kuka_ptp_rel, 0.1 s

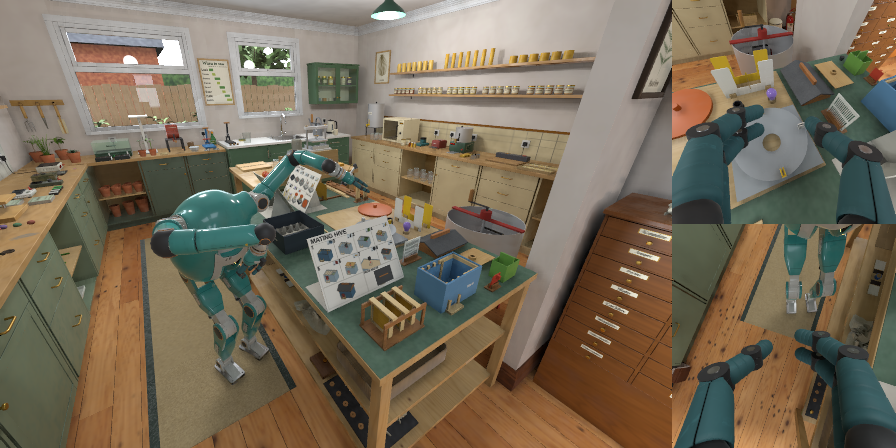R joints 128 59 -88 79 132 -111 -37, 470 -167 175, -52 0 -85, 2 100 -1, 24, tips 0 -21 146, 12 20 147, -12 20 147. L joints 28 130 4 99 -106 65 -15, 571 555 326, 60 58 -55, 69 -72 -1, 45, tips 0 32 145, 12 -30 146, -12 -30 146. Torso joints 368. Base. Camera 1244 -706 792, -51 75 -43, 83 56 -1

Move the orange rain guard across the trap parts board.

R: GRIP(24.1)
L: PTP_REL {A1 5.25, A2 -1.94, A3 -4.93, A4 -1.43, A5 -1.20, A6 -0.15, A7 -3.25}
L: GRIP(45.0)
